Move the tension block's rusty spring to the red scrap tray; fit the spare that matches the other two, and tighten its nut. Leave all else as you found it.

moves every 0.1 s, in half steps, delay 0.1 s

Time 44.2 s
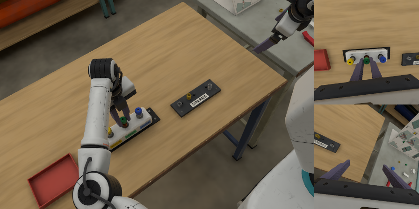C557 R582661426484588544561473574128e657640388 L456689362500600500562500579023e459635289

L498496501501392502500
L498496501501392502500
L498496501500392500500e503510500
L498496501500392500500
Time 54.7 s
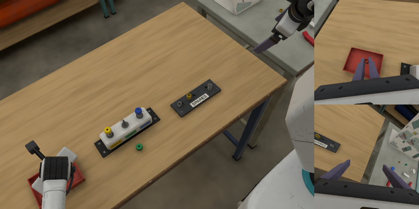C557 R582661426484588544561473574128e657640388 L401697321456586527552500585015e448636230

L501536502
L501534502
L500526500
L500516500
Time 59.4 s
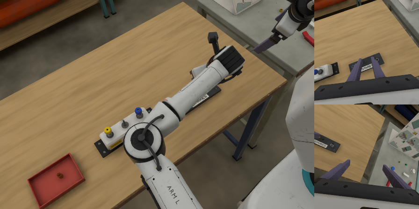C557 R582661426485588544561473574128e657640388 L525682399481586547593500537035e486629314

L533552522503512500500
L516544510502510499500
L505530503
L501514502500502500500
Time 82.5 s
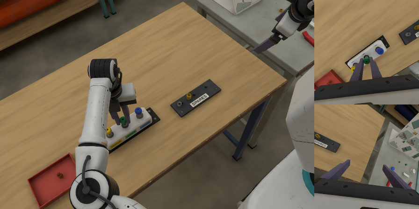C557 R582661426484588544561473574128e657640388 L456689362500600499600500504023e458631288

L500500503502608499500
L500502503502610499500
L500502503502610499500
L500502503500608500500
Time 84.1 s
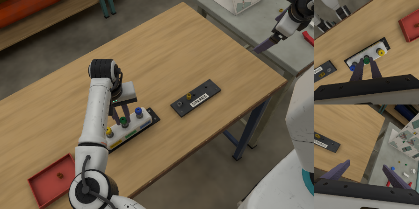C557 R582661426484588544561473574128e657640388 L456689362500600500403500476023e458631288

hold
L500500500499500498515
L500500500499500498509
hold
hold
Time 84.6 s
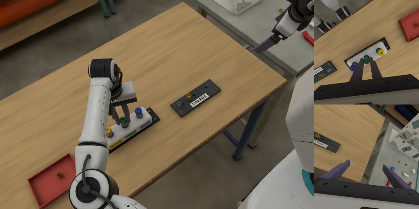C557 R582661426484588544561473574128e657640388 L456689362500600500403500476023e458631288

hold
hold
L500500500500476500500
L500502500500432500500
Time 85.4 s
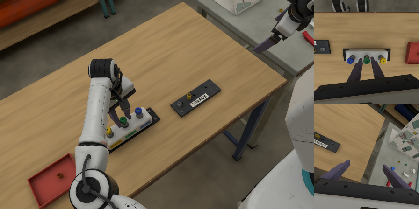C557 R582661426484588544561473574128e657640388 L456689362500600500436500423032e458631288

L500500500500392500500
L500500500500390500500
L500500500500390500500
L500500500500392500500
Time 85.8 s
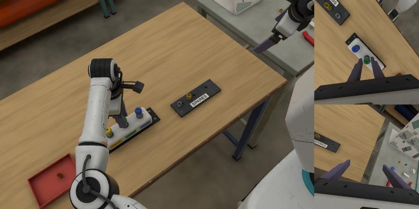C557 R582661426484588544561473574128e657640388 L456689362500600500512500401032e458631288

L500500500500392500500
L500500500500392500500
L500500500500392500500
L500500500500392500500
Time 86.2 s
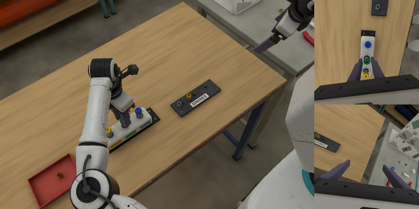C557 R582661426484588544561473574128e657640388 L456689362500600500581500441032e459631288

L500500500500392500500
L500500500500390500500
L500500500500390500500
L500500500500392500500
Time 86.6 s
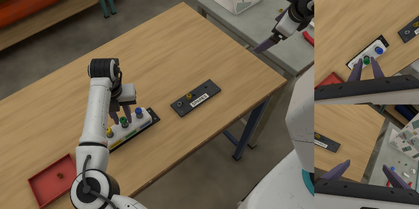C557 R582661426484588544561473574128e657640388 L456689362500600500598500519032e459632288

L500500500500392500500
L500502500500392500500
L500502500500392500500
L500500500500392500500
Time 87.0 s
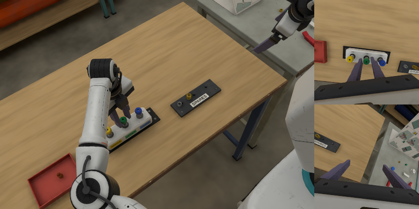C557 R582661426484588544561473574128e657640388 L456689362500600500554500584032e458632288

L500500500500392500500
L500500500498390501500
L500500500500390500500
L500500500500392500500
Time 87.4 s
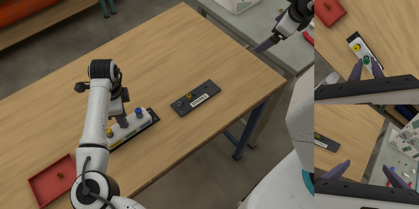C557 R582661426484588544561473574128e657640388 L456689362500600500475500597032e458633288

L499500498500392500500
L500500500500392500500e500494497
L500500500500416500500
L500498500500458500500
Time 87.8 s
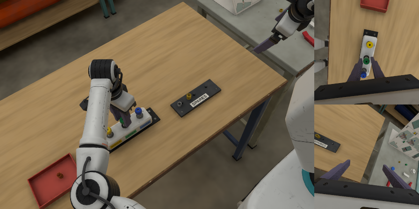C557 R582661426484588544561473574128e657640388 L456690362500600500412499548032e458633288

hold
hold
L500500500499502498467
hold
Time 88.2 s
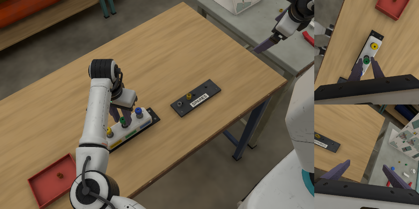C557 R582661426484588544561473574128e657640388 L456689362500600500405499531032e458632288

hold
hold
hold
hold
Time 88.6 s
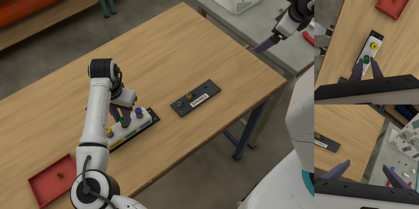C557 R582661426484588544561473574128e657640388 L456689362500600500405500532024e458632288

L500500500501506502500
L500500500501544502500
L500500500500586500500
L498500501500606500500
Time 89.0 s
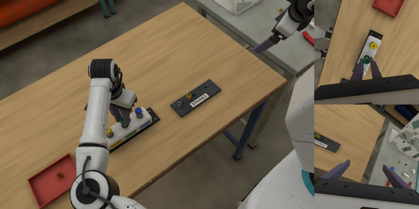C557 R582661426484588544561473574128e657640388 L456689362500600500415500553024e458632288

L498500501500610500500
L498500501500608500500
L498500501500608500500
L498500501500608500500
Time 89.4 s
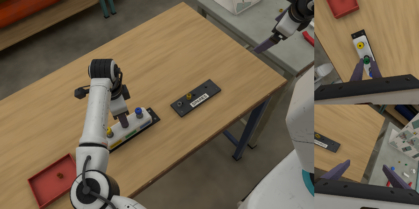C557 R582661426484588544561473574128e657640388 L456689362500600500470500595024e458632288

L498500501500608500500
L498500501500610500500
L498500501500610500500
L498500501500608500500
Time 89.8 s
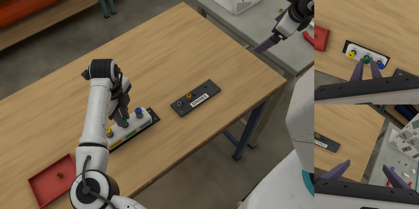C557 R582661426484588544561473574128e657640388 L456689362500600500549500587024e458632288

L498500501500608500500
L500500503502608499500
L500500503502610499500
L500500503500610500500
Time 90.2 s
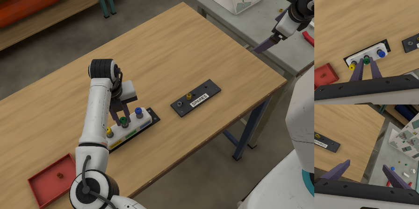C557 R582661426484588544561473574128e657640388 L456689362500600500597500524024e458631288

L500500503500608500500
L500500503500608500500
L500500503500610500500
L500500503500610500500
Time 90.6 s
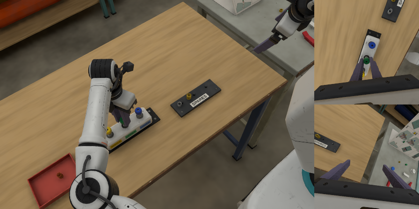C557 R582661426484588544561473574128e657640388 L456689362500600500584500445024e458631288

L500500503500608500500
L501500502499608498500
L501500502499610498500
L501500502500610500500
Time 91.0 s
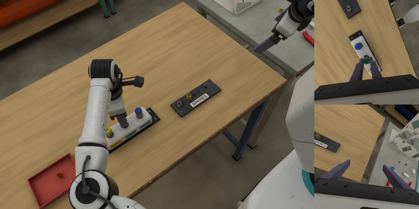C557 R582661426484588544561473574128e657640388 L456689362500600500517500402024e458631288

L501500502500608500500
L501500502500608500500
L501500502500610500500
L501500502500610500500
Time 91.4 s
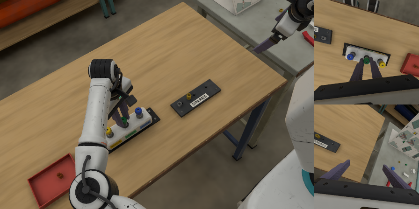C557 R582661426484588544561473574128e657640388 L456689362500600500440500420024e458631288

L500500500500602500500
L500500500500562500500
L500500500500522500500
hold
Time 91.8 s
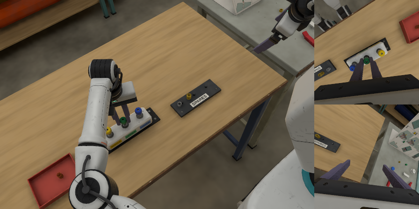C557 R582661426484588544561473574128e657640388 L456690362500600500403500475024e458631288

hold
L500500500500500500515
L500500500500500500509
hold
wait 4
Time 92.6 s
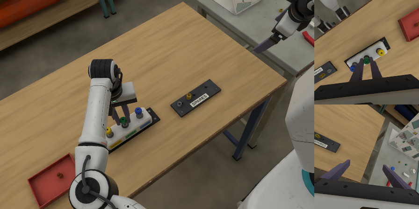C557 R582661426484588544561473574128e657640388 L456690362500600500403500477031e458631288

hold
L500500500500492500500
L500500500500454500500
L500500500500414500500
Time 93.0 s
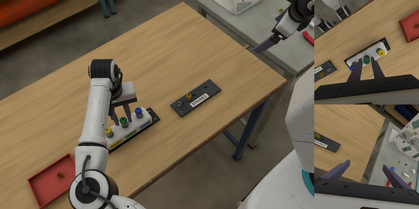C557 R582661426484588544561473574128e657640388 L456689362500600500404500471033e458631288

L500500500500396500500
L500500500500392500500
L500500500500390500500
L500500500500390500500
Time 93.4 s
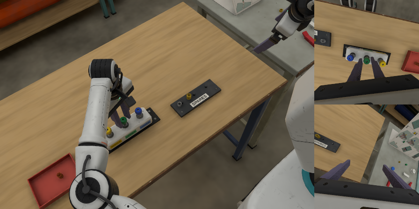C557 R582661426484588544561473574128e657640388 L456689362500600500452500412033e458631288

L500500500500392500500
L500500500500392500500
L500500500500390500500
L500500500500390500500
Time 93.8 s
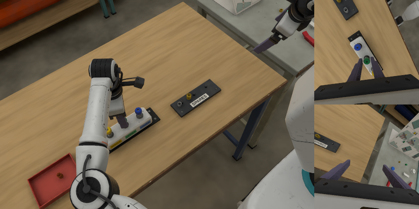C557 R582661426484588544561473574128e657640388 L456689362500600500532500405033e458631288

L500500500500392500500
L500500500500392500500
L500500500500392500500
L500502500501390502500
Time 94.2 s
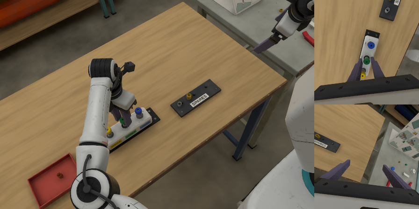C557 R582661426484588544561473574128e657640388 L456689362500600499591500458033e459631288

L500502500501390502500
L500500500500392500500
L500498500502392499500
L500500500500392500500
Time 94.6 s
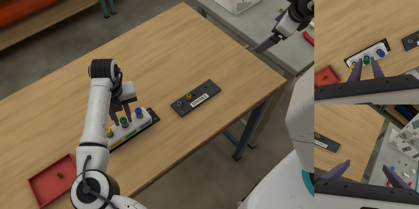C557 R582661426484588544561473574128e657640388 L456690362500600500593500538033e458632288

L500500500500392500500
L501500502500390500500
L500500500500390500500
L499502498500392500500
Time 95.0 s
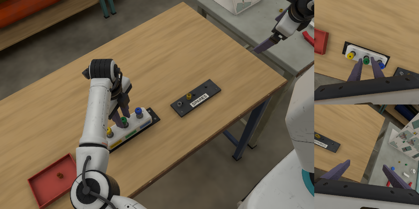C557 R582661426484588544561473574128e657640388 L456689362500600500535500594033e458632288

L499500498500392500500
L500500500500392500500
L500500500500392500500
L500500500500390500500e500494500
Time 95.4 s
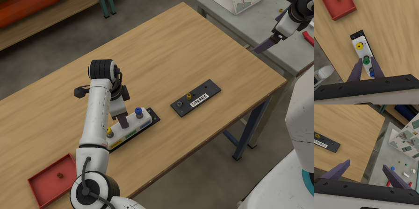C557 R582661426484588544561473574128e657640388 L456690362500600500456500590033e458633288

L500500500500390500500
L500500500500398500500
L500500500499438498500
L500500500499478498500
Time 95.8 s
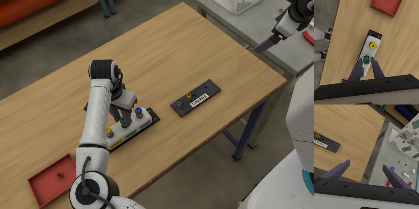C557 R582661426484588544561473574128e657640388 L456690362500600500406500535033e458632287

hold
hold
L500500500500500500467
hold
hold
